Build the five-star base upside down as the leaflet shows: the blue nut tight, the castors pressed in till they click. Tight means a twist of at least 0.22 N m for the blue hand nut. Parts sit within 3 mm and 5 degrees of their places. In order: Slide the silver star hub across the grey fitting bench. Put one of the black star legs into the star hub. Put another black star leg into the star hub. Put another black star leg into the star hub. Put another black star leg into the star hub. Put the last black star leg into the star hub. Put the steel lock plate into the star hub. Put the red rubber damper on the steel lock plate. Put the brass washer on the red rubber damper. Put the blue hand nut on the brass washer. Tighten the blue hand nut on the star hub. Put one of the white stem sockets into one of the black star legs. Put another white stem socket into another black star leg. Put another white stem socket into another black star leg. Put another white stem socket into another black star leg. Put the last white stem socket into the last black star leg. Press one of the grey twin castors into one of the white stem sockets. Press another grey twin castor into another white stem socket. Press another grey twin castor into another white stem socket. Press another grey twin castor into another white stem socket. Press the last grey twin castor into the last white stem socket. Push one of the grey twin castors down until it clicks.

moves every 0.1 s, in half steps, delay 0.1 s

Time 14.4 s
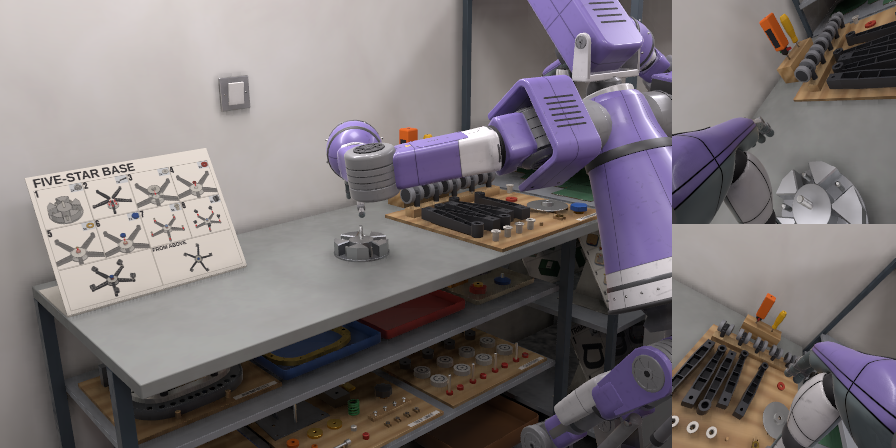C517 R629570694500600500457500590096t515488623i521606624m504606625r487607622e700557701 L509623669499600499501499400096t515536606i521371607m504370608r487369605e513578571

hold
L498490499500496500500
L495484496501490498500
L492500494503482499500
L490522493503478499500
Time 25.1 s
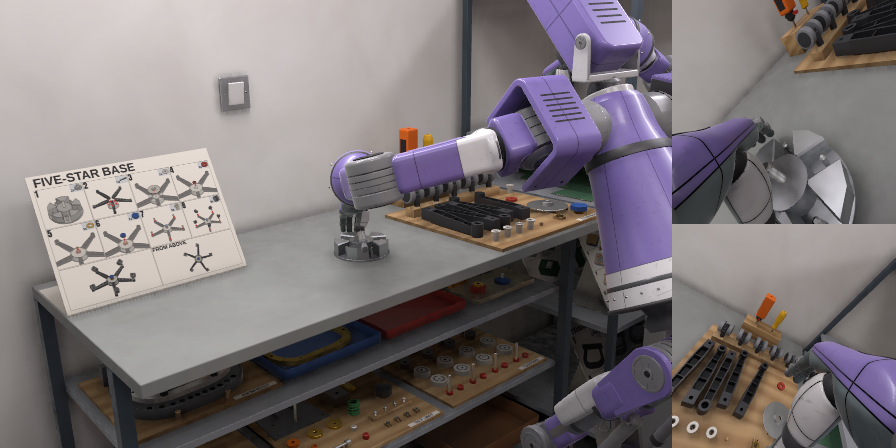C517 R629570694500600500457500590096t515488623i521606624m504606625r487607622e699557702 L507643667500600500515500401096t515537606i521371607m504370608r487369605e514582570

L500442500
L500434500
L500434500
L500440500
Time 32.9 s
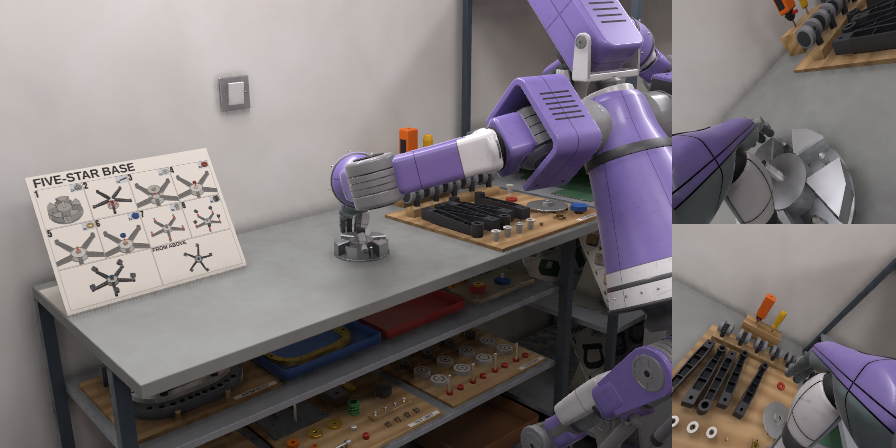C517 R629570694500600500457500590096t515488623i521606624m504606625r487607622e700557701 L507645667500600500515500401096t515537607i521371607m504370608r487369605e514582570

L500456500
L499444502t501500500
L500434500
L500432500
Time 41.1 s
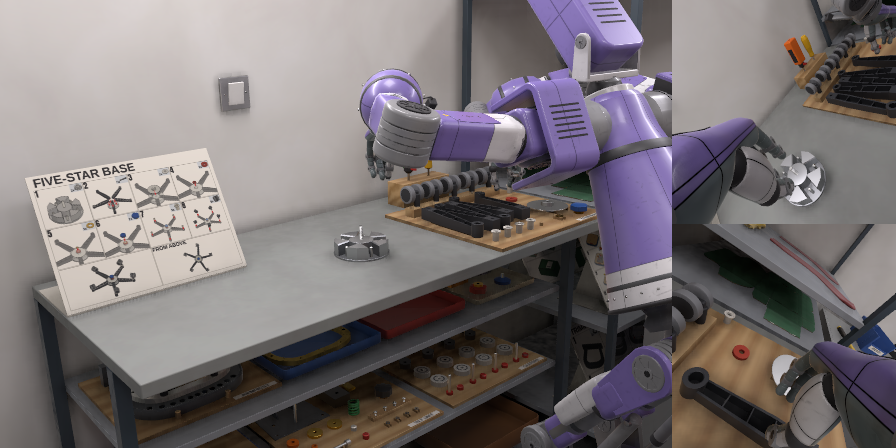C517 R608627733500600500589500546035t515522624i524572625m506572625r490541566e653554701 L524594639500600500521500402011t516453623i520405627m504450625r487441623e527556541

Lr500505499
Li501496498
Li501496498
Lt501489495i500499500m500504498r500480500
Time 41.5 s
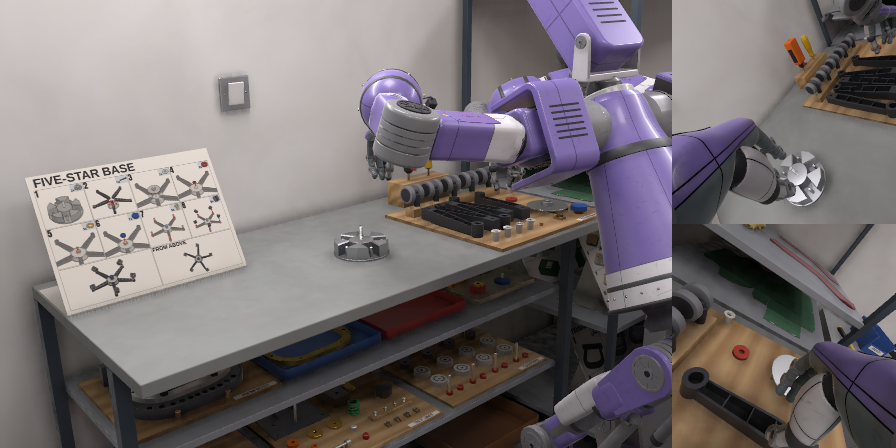C517 R608627733500600500589500546035t515522624i524572625m506572625r490541566e653554701 L524594639500600500521500402013t516456624i521405627m504450625r487448621e527556541

Lt503475487i500508501m501508496
Lt504466478i499517502m501511494
Lt503476483i499516501
Lt501490493i500510500r500499500
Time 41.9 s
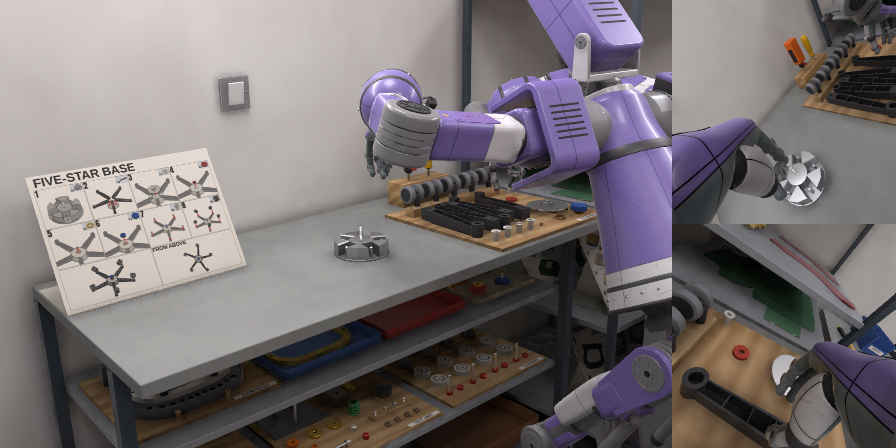C517 R608627733500600500589500546035t515522624i524572625m506572625r490541566e653554701 L524594639500600500521500402000t519429610i520416629m504458620r487429622e527556541

Lt496529515i501486496m499490505r500505500
Lm499489506
Lt497525512i500489497r500505500
Li500501499r500505500
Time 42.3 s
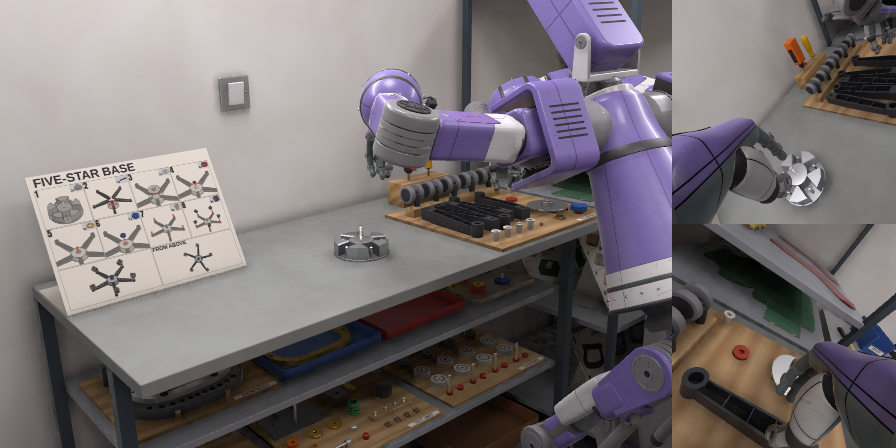C517 R608627733500600500589500546035t515522624i524572625m506572625r490541566e653554701 L524594639500600500521500402007t516450622i521405626m504452624r487433622e527556541

Li500505500r500505500
Li500505500r500505500
Li500505500r500505500
R500502500 Li500505500r500505500
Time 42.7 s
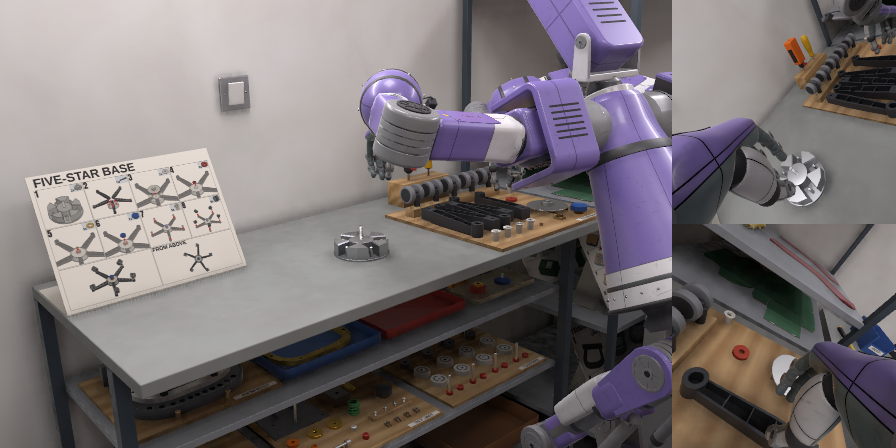C517 R608627733500600500589500546035t515522624i524572625m506572625r490541566e653554701 L524594639500600500521500402010t516456624i521410625m504450625r487438622e527556541

R499512502 Li500505500r500505500
R497524501 Li500505500r500505500
R497536501499500502500 Li500505500r500505500
R499540502 Lt499502500i500505500r500505500
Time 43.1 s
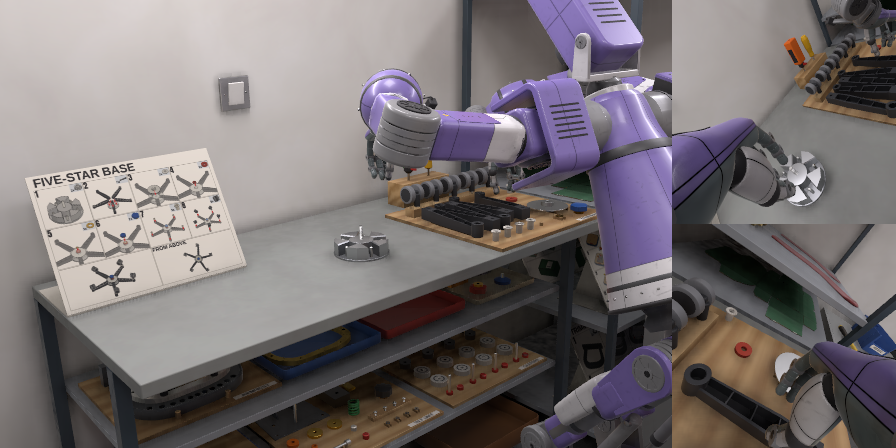C517 R608631734500600500589500546035t515522624i524572625m506572625r490541566e652556701 L524594639500600500521500402008t516456624i521417625m504450625r487445622e527556541

R500536500 Li500505500
R500532500 Li500505500
R500524500 Li500505500
R500518500 Lt499502500i500505500
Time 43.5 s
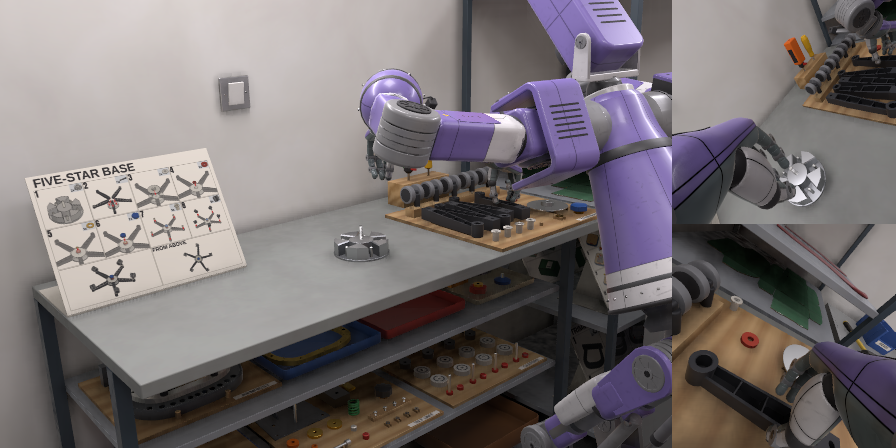C517 R608638734500600500589501546035t515522624i524572625m506572625r490541566e651560701 L524594639500600500521500402006t516458624i521423625m504450625r487449622e527556541

R500510500 Li500505500
Li500505500
Lt500501500i500505500
Lt500502500i500505500
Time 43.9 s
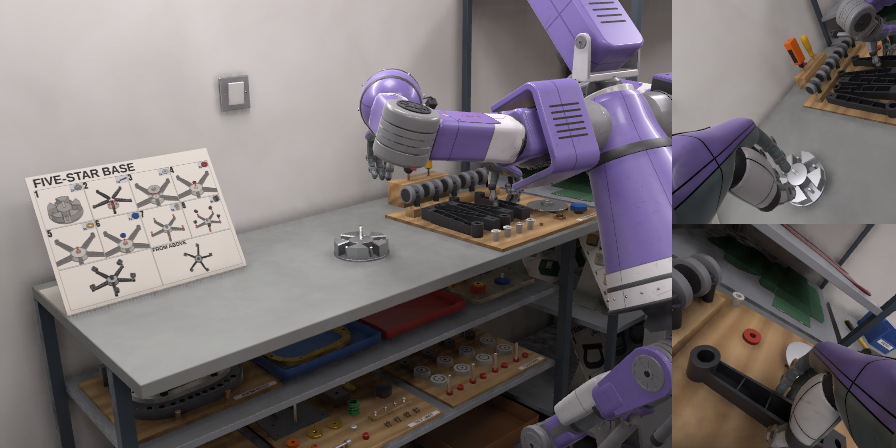C517 R608640734499600500589501546035t515522624i524572625m506572625r490541566e651562701 L524594639500600500521500402005t515459624i521429625m504450625r487449622e527556541

Li500505500
Li500505500
Lt500501500i500505500
Rt500503500i500498500m500498500 Lt500501500i500505500
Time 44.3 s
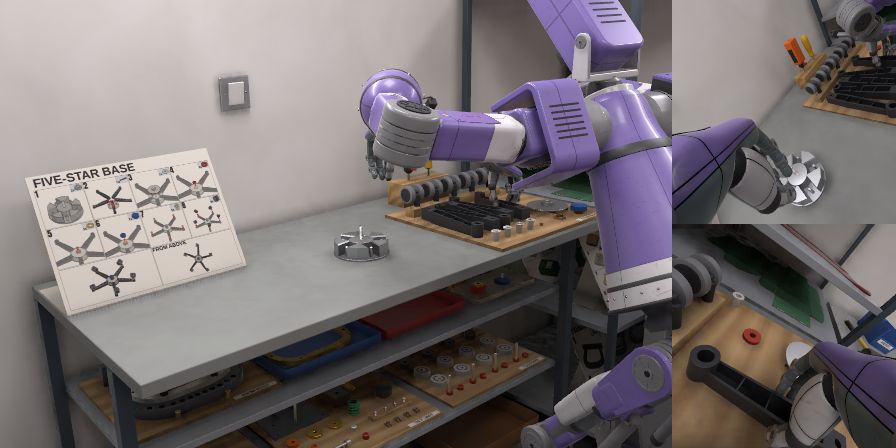C517 R608640734499600500589501546035t515522624i524572625m506572625r490541566e651562701 L524594639500600500521500402003t515461624i521435625m504450625r487449622e527556541

Rt500505500i500496500m500496500 Li500505500
Rt500505500i500496500m500496500 Lt500501500i500505500
Rt500504500i500496500m500496500 Li500505500
Rt500499500i500496500m500501500 Li500505500
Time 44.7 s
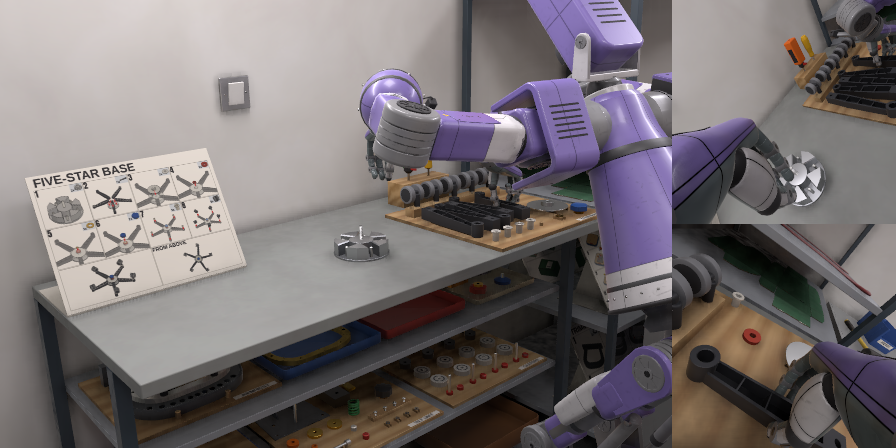C517 R608640734499600500589501546028t515525625i524569625m506569625r490541566e651562701 L524594639500600500521500402001t515462624i521442626m504450625r487449622e527556541

Rt500506498i500498499m500498499 Lt500501500i500506500
Rt501518495i499493498m500492497r500500497 Li500506499
Rt503529490i498488496m500487495 Lt501487496i500507497m501504499
R500498500t503530489i498486496m500485495r500500497 Lt503472488i499514493m501508496
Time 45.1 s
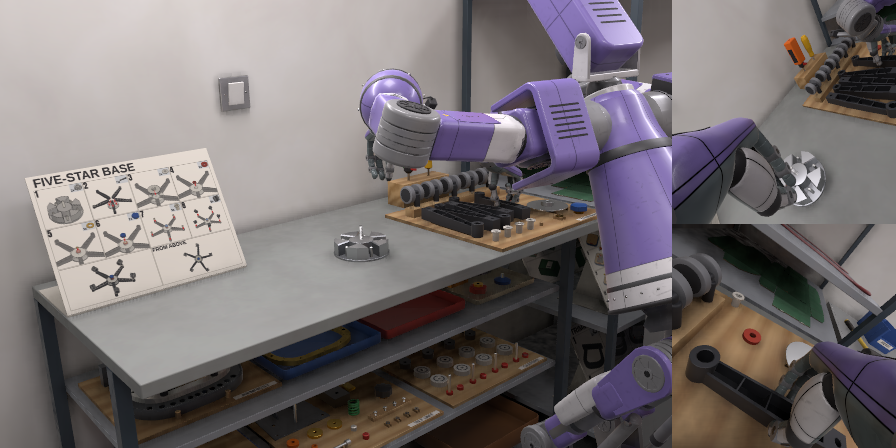C517 R608640734499600500589501546025t515527624i524567625m506568625r490541565e651562701 L524594639500600500521500402000t515463624i521449625m504450625r487449622e527556541

R500484500i498485495r500500497 Lt505463480i498518490m501511494
R500466500500498500500m499485494 Lt504473486i498515492m500508495
R501448498500494500500r500500497 Lt503483492i498510495m500505497
R500434496500486500500r500500497 Lt502493497i498506498m500502499
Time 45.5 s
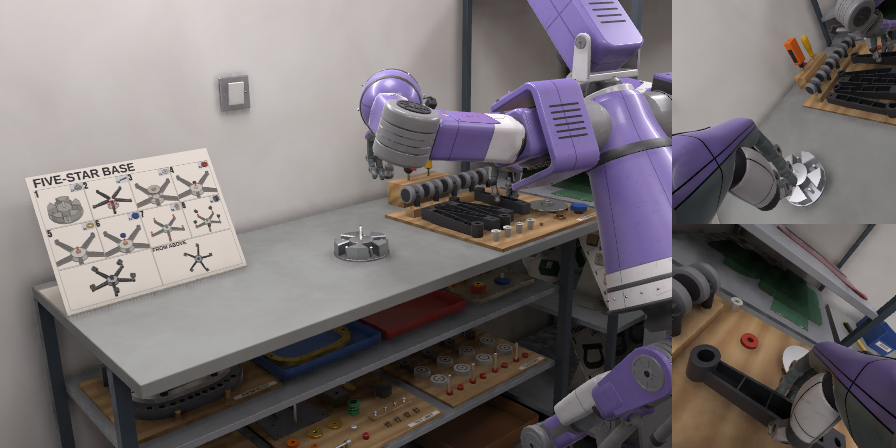C517 R608636734500600500589501547024t515528624i523567625m507568625r490541561e651560701 L524594639500600500521500402000t514452621i523450624m503452624r487449622e527556541

R501424494502468501500 Lt501503500i498501500m501499500
R500428489502450501500r500501497 Lt500506502i500500501m500498501
R501450487502440501500 Lt500505501
R502470486502436501500 Lt500504501i500501500
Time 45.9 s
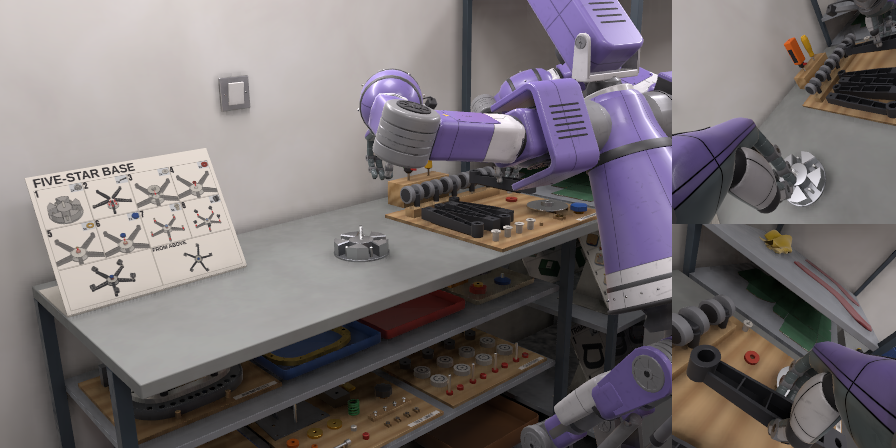C517 R608621732499600501573500568024t515528624i523567625m506568625r490541557e658550701 L524594639500600500521500402000t514455622i522447626m503451625r487449622e527556541

R502488486501432503500r500501499
R502496486499432502500
R503498488499434502500 Lt501494498i499504498m501502499
R501498487501434503500e564490499 Lt503480491i499512494m501507496
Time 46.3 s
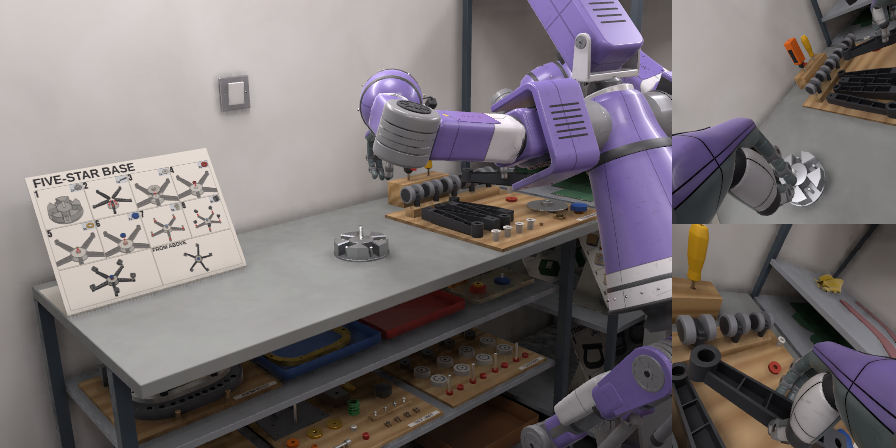C517 R608619729498600500533500594024t515528624i523567625m506568625r490542556e670544702 L524594639500600500521500402000t514458622i522448626m503450625r487449622e527556541

R502498486500432504500e567492496 Lt503476488i498515493m501508496
R502500486498434504500 Lt502486494i499509496m501505498
R503500488499438502500 Lt500497499i497503499m501502499
R502498490499442502500 Lt499507502i498497501m501500500
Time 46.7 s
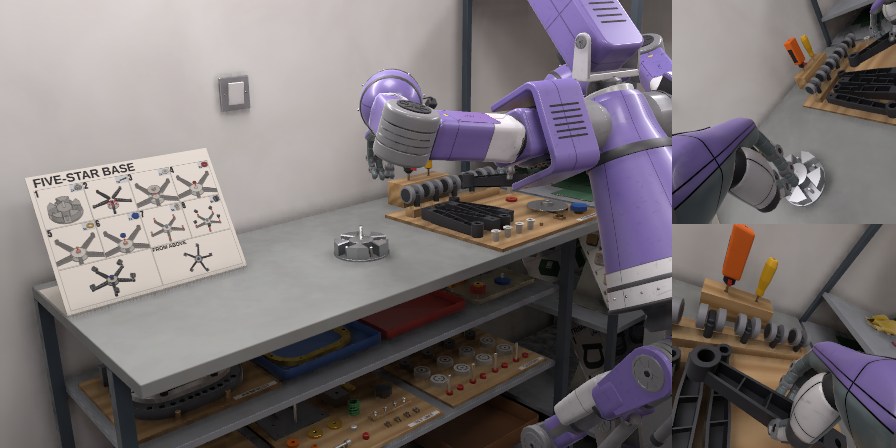C517 R608619726496600499485501599024t515528624i523567625m506568625r490542556e684543701 L524594639500600500521500402000t515452620i524450624m504451625r487449622e527556540

R500500489499450502500
R501500492498460504500 Li500499500m500499500
R501500494499472502500 Lt499504501
R501498498499482502500 Lt499504501
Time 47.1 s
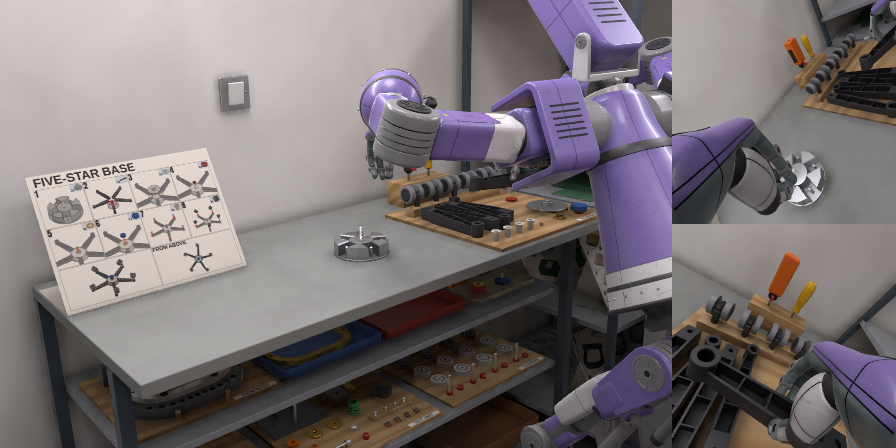C517 R609619724496600497453500588024t515528624i523567625m506568625r490542556e694545700 L524594639500600500521500402000t515456621i523447625m504451625r487449622e527556540

R500498500499490502500
Li499501500
R500500500
Lt499508502m500499501
Lt499505502i500502501
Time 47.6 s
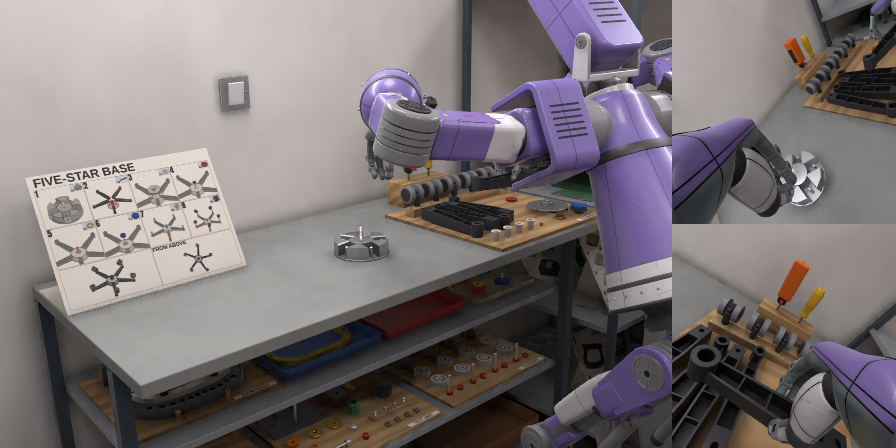C517 R609619724495600497447500585024t515528624i523567625m506568625r490542556e696546700 L524594639500600500521500402000t514458622i522447626m504450625r487449622e527556541

B500501500
Lt500499501i500502500 B500504501
Lt501498501 B500507502
Lt501497501i499501500 B499510503
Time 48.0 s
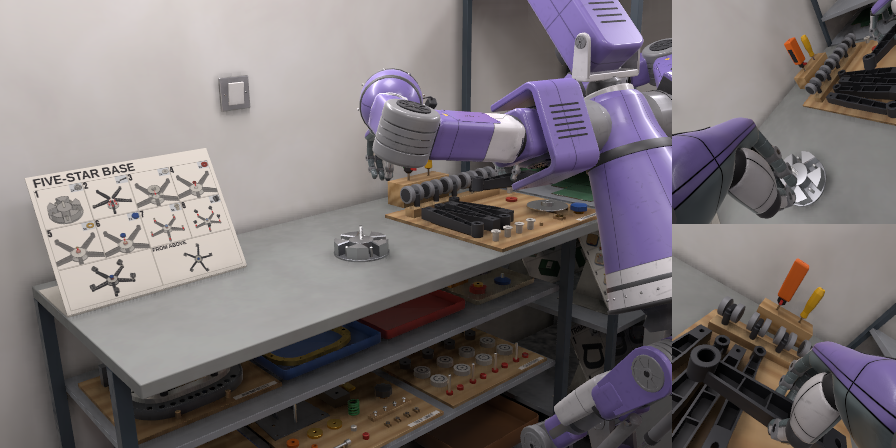C517 R608619724495600496447500585024t515528624i523567625m506568625r490542556e695546700 L524594638500600500521500402000t513463624i522448626m504449626r487449622e526556540

Lt501496500 B499513504
Lt501498499m500501499 B499516505
Lt502485494i499509496m500505497 B499519505
Lt504471486i498518491m501509495 B498522506
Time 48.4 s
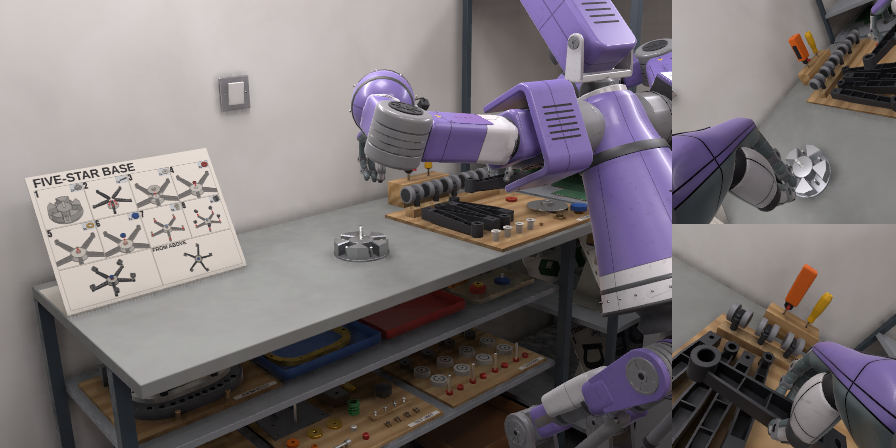C517 R602619721495600496447500585024t515528624i523567625m506568625r490542556e690546698 L518594634500600500522500402000t514460624i521449626m504449626r487449622e522556536

Lt505468484i498519490m501509495 B498524506
Lt503479490i498514494m500506497 B498526507
Lt502489494i499509496m499503498 B498529508
Lt501498498i500504498m499501499 B498531509
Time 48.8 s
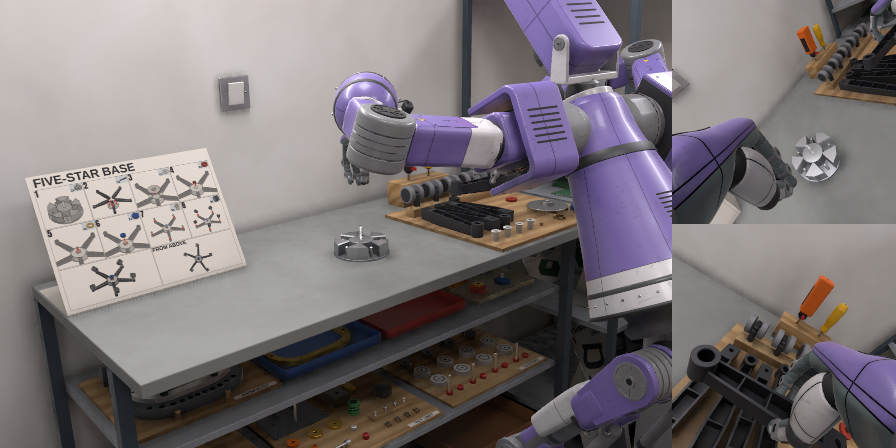C517 R591619715495600496445500584024t515528624i523567625m506568625r490542556e679546694 L509594627500600500523500403000t514455622i522450625m504451625r487449622e515556529

Lt500503500i499501500m500499501 B498532509
Lm500499501 B498534510
Lt500501500 B498536510
B498537510
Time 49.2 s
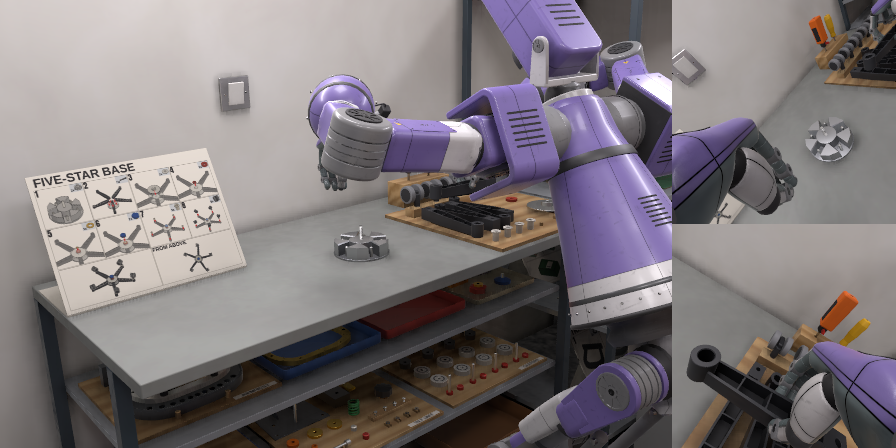C517 R576619707495600496443500582024t515528624i523567625m506568625r490542556e665546688 L497594617500600500526500403000t514458622i522449626m503450625r487449622e505556519

B497539510
Lm500501500 B497540511
Lt501498500 B497541512
B497540512
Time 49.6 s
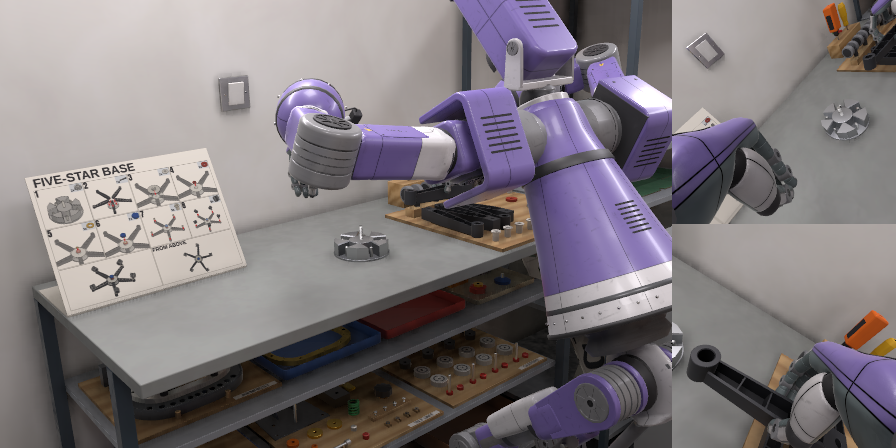C517 R559619697495600496440500580024t515528624i523567625m506568625r490542556e648546681 L482594605500600500529500404000t513459623i522450626m503450625r487449622e493556507

Lm501501499 B497541511
B497542511
B497541511
Li500502499 B497540512
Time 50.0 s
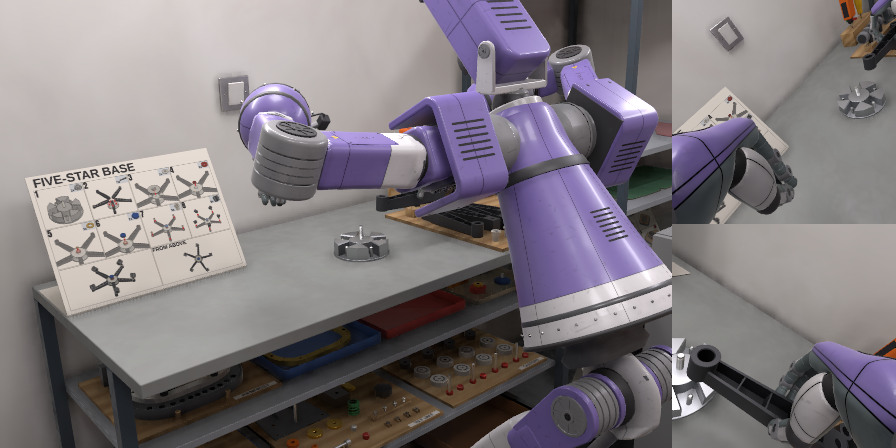C517 R540619686496600496438500578024t515528624i523567625m506568625r490542556e630546672 L466594590500600500532500405000t514459623i522450626m504451625r487449622e481556493

B497540512
B498540511
B498539511
B497538510
